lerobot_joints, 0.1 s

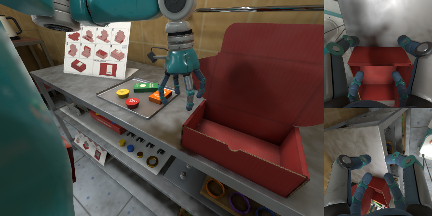R joints 19 80 -26 140 60 -65 -76, 374 -298 921, 45 24 -86, -71 68 -18, 36, tips 0 -24 123, 24 0 123, 0 25 123, -24 0 123. L joints 41 64 -46 120 73 -86 -61, 391 277 867, 5 -11 -99, 49 87 -7, 85, tips 0 50 124, 48 0 124, 0 -48 124, -48 0 124. Torso joints 444. Base. Head 49 34. Camera 135 67 1055, 54 62 -57, 76 -65 0
{"right_j1.pos": 18.5, "right_j2.pos": 79.6, "right_j3.pos": -26.4, "right_j4.pos": 140.0, "right_j5.pos": 59.8, "right_j6.pos": -64.8, "right_j7.pos": -76.0, "right_grip.pos": 28, "right_thumb_x.pos": 0.0, "right_thumb_y.pos": -24.4, "right_thumb_z.pos": 122.9, "right_index_x.pos": 24.4, "right_index_y.pos": 0.0, "right_index_z.pos": 122.9, "right_middle_x.pos": 0.0, "right_middle_y.pos": 24.7, "right_middle_z.pos": 122.7, "right_ring_x.pos": -24.2, "right_ring_y.pos": 0.0, "right_ring_z.pos": 122.6, "left_j1.pos": 41.5, "left_j2.pos": 63.6, "left_j3.pos": -46.2, "left_j4.pos": 119.7, "left_j5.pos": 73.1, "left_j6.pos": -86.2, "left_j7.pos": -60.9, "left_grip.pos": 67, "left_thumb_x.pos": 0.0, "left_thumb_y.pos": 49.8, "left_thumb_z.pos": 123.6, "left_index_x.pos": 47.9, "left_index_y.pos": 0.0, "left_index_z.pos": 123.8, "left_middle_x.pos": 0.0, "left_middle_y.pos": -48.5, "left_middle_z.pos": 124.1, "left_ring_x.pos": -48.0, "left_ring_y.pos": 0.0, "left_ring_z.pos": 123.8, "t1.pos": 444.4, "forward.pos": 0.0, "left.pos": 0.0, "turn_left.pos": 0.0, "pan.pos": 49.1, "tilt.pos": 34.4}

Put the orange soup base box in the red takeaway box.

{"right_j1.pos": 18.5, "right_j2.pos": 79.5, "right_j3.pos": -26.5, "right_j4.pos": 139.9, "right_j5.pos": 59.8, "right_j6.pos": -64.8, "right_j7.pos": -76.0, "right_grip.pos": 28, "right_thumb_x.pos": 0.0, "right_thumb_y.pos": -24.9, "right_thumb_z.pos": 122.9, "right_index_x.pos": 23.9, "right_index_y.pos": 0.0, "right_index_z.pos": 122.7, "right_middle_x.pos": 0.0, "right_middle_y.pos": 25.1, "right_middle_z.pos": 122.8, "right_ring_x.pos": -24.0, "right_ring_y.pos": 0.0, "right_ring_z.pos": 122.6, "left_j1.pos": 38.1, "left_j2.pos": 70.1, "left_j3.pos": -44.5, "left_j4.pos": 118.3, "left_j5.pos": 75.5, "left_j6.pos": -84.2, "left_j7.pos": -67.1, "left_grip.pos": 78, "left_thumb_x.pos": 0.0, "left_thumb_y.pos": 55.8, "left_thumb_z.pos": 123.2, "left_index_x.pos": 55.5, "left_index_y.pos": 0.0, "left_index_z.pos": 123.3, "left_middle_x.pos": 0.0, "left_middle_y.pos": -56.2, "left_middle_z.pos": 123.5, "left_ring_x.pos": -55.6, "left_ring_y.pos": 0.0, "left_ring_z.pos": 123.3, "t1.pos": 444.4, "forward.pos": 0.0, "left.pos": 0.0, "turn_left.pos": 0.0, "pan.pos": 49.0, "tilt.pos": 34.4}
